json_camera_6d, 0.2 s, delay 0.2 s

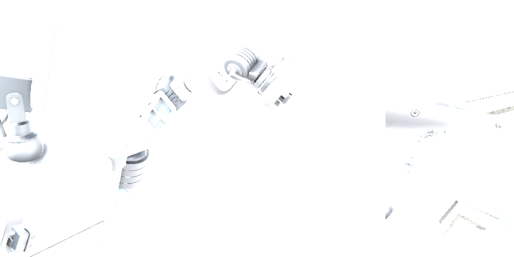R -195 94 569, 55 0 84, 75 43 -49, 110. L 284 -34 1058, 78 63 -4, -32 34 -88, 0. Camera 1667, 0 -93 -36
{"right": {"position": [-0.195, 0.094, 0.569], "rotation": [0.361, -0.902, -0.238, 0.754, 0.432, -0.494], "gripper": 0.110}, "left": {"position": [0.284, -0.034, 1.058], "rotation": [0.536, -0.701, -0.471, -0.324, 0.344, -0.881], "gripper": 0.000}}

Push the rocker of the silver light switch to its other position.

{"right": {"position": [-0.195, 0.095, 0.569], "rotation": [0.361, -0.902, -0.238, 0.754, 0.432, -0.494], "gripper": 0.110}, "left": {"position": [0.313, -0.007, 1.064], "rotation": [0.536, -0.700, -0.471, -0.325, 0.344, -0.881], "gripper": 0.000}}
